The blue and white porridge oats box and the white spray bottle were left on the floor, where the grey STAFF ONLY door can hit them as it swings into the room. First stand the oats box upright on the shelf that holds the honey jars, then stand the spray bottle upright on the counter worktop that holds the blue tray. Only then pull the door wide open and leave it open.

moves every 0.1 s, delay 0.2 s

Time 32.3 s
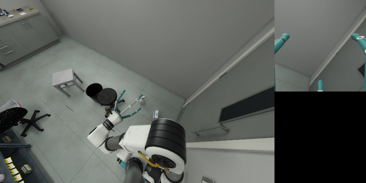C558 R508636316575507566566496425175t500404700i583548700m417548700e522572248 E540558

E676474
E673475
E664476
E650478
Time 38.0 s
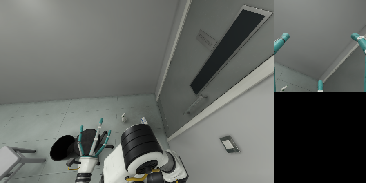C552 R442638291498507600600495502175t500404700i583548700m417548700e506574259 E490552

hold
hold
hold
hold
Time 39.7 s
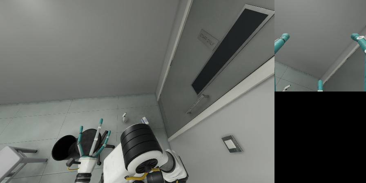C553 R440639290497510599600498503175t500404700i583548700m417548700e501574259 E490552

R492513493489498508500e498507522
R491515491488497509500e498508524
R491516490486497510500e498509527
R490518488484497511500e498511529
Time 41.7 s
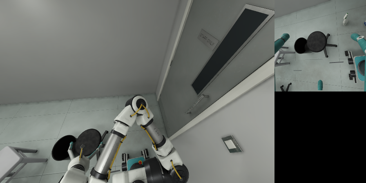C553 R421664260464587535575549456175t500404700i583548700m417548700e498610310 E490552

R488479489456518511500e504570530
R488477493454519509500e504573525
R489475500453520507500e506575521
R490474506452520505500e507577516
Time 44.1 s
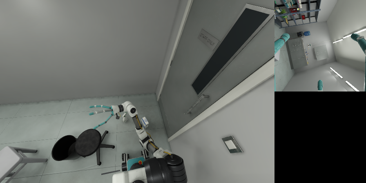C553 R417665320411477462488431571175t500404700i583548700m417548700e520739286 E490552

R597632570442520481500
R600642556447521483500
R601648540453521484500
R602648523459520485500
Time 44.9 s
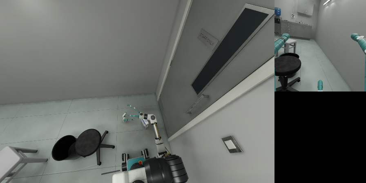C553 R472750361402503520519537591175t500404700i583548700m417548700e560752256 E490552

R596594501494527480500e509498460
R585575509505527477500e495500466
R573558512510525476500e486501471
R565546510512522476500e482502475
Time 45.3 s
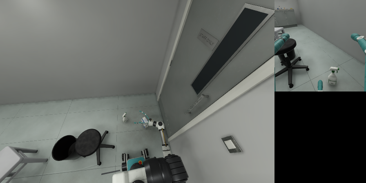C553 R505789361412525540547552572175t500404700i583548700m417548700e568751242 E490552

R559537506511519477500e481502478
R553530502510516478500e482501481
R548525498508514480500e484500483
R542521496506512482500e486500486
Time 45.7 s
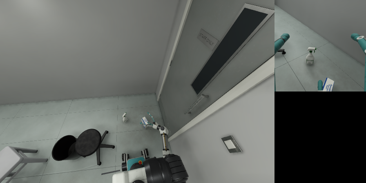C553 R531808367435539565576526560175t500404700i583548700m417548700e563752232 E490552

R535517494504509485500e489500488
R528514494503507488500e491500491
R521509495502505491500
R514505497502504494500
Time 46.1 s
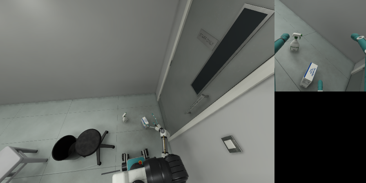C553 R545816367451545575586507551175t500404700i583548700m417548700e559752228 E490552

hold
hold
hold
R500499499500500499500
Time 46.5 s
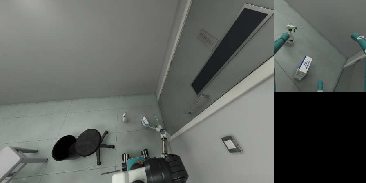C553 R550818366457547577588501548175t500404700i583548700m417548700e558752227 E490552

hold
R499499499
hold
R499501499
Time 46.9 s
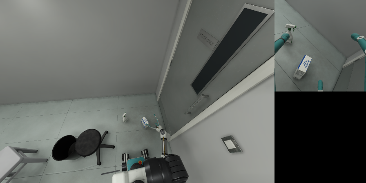C553 R550818366458547578588500548175t500404700i583548700m417548700e558752226 E490552

R500505499e505504500
R500510499e508509499
R500515498e509515499
R499520498e509519499
R499525498e509522500
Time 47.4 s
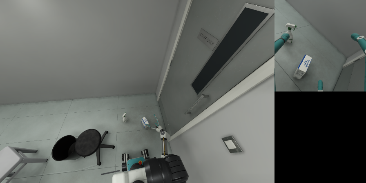C553 R551819365458547577588500548175t500404700i583548700m417548700e559752225 E490552

R499530498499500500500e510524501
R500532499e510525502
R500532499e509525502
R500530499e508525501
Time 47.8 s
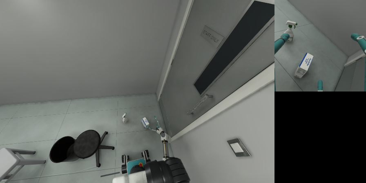C553 R552820359458548577588500548175t500404700i583548700m417548700e563752219 E490552

R500528498e507525501
R500528498e507525501
R499528499e506525501
R499527499e506525501
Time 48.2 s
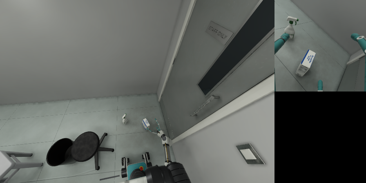C553 R553821350458548577588501548175t500404700i583548700m417548700e567750210 E490552

R499528499e506525501
R500527498e506525501
R500528498500500500500e507525502
R500527499e506524502
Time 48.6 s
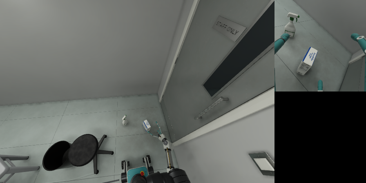C553 R555820339458548577588501548175t500404700i583548700m417548700e570748200 E490552

R500527499e506523502
R499526499e506523502
R499528499e507523503
R499527499500500500500e507523503
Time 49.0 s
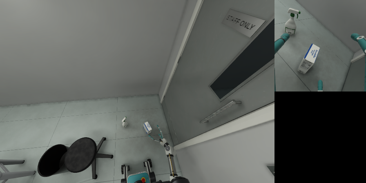C553 R557819328458548577588501548175t500404700i583548700m417548700e573745189 E490552

R500526499e507523503
R500527499e507523503
R500528499e507523503
R500528499e507523504
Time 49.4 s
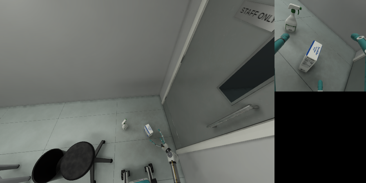C553 R560817313458548577588501548175t500404700i583548700m417548700e578742175 E490552

R500527500e508522504
R499526500e508521504
R499526500e508521505
R499525500e507520504
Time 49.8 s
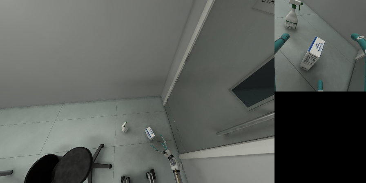C553 R563814299458548577588501548175t500404700i583548700m417548700e582736162 E490552

R500524500e508520505
R499525500e508520505
R499525500e509520505
R499524501501500500500e509520506
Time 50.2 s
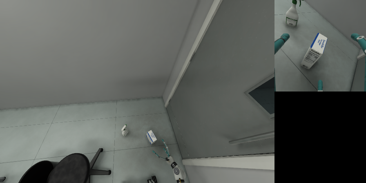C553 R566810283458548577588501548175t500404700i583548700m417548700e588730147 E490552

R499522502e510519505
R499518502e509517505
R499513502501500500500e509513505
R499507502e508508504
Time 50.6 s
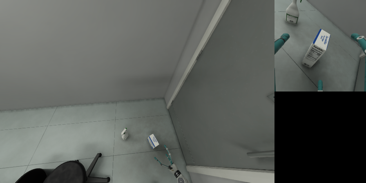C553 R569804267458548577588500548175t500404700i583548700m417548700e594722132 E490552

R500503501501500500500
R500500501
hold
hold
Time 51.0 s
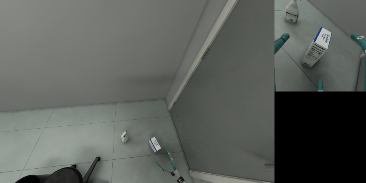C553 R570799260458547577588500548175t500404700i583548700m417548700e597716125 E490552

hold
R499506505t500504500i497498500m503498500
R498513512500501500500t500509500i492495500m508495500
R496521522t500512500i490494500m510494500
R494528529t500511500i490495500m510495500
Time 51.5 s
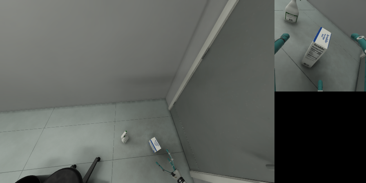C553 R570799261458547578588500548175t500406700i581547700m419547700e597717127 E490552

R491535535500501500500t500511500i490495500m510495500
R489539538t500511500i490495500m510495500
R485542540500501500500t500511500i491494500m509494500
R482543540t500511500i491494500m509494500
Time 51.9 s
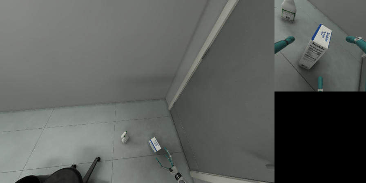C553 R568809270459547578588500547144t500422700i568539700m432539700e594724138 E490552

R480542541t500503500i496497500m504497500
R478539542t500516500i479488500m521488500
R480533539t500503500i498499500m502499500
R483526534t500510500i489494500m511494500
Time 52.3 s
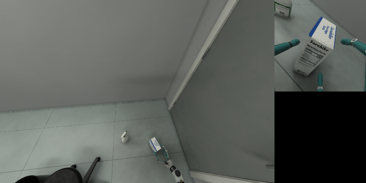C553 R562822283459546579589500546122t500432700i558533700m442533700e586732156 E490552

R486519526t500495499i508505499m492505499
R490513520
R493508512t500495500
hold
